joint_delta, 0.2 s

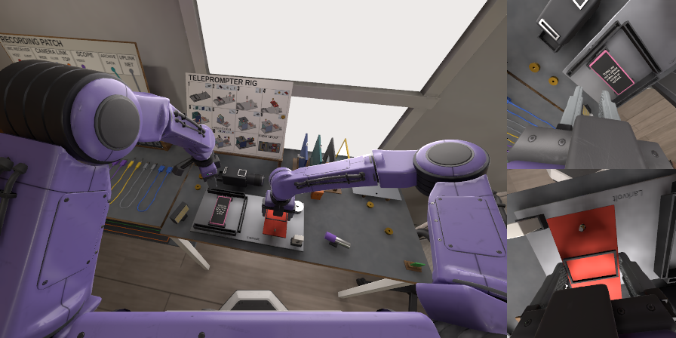R joints 99 27 55 107 -72 -68 -73, 429 -88 873, -1 0 -100, 19 98 0, 84. L joints 134 -12 5 96 19 -45 -47, 520 158 957, -1 1 -100, -91 -43 0, 29. Torso joints 820. Base. Head 0 52. Camera 126 0 1530, 62 0 -78, 0 -100 0

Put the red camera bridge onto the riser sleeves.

R500499499500498501501510 L499500500499500500500500 B500500500
